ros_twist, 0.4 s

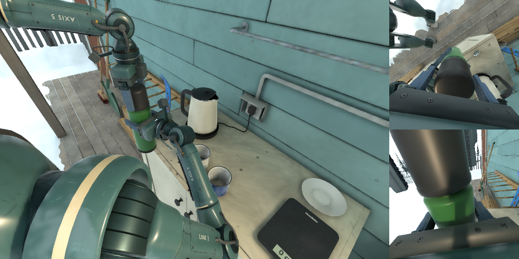R 435 -89 242, 50 85 -13, 86 -51 0, 72. L 425 -106 325, 0 0 -100, 100 -3 0, 88. Camera -38 -338 625, 75 7 -66, 11 -99 2

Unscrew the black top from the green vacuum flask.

right_twist: {linear: {x: 0.000, y: 0.000, z: 0.000}, angular: {x: 0.00, y: 0.00, z: 0.00}}
right_gripper: {position: 0.062}
left_twist: {linear: {x: 0.000, y: -0.001, z: 0.007}, angular: {x: 0.02, y: -0.02, z: -1.09}}
left_gripper: {position: 0.088}
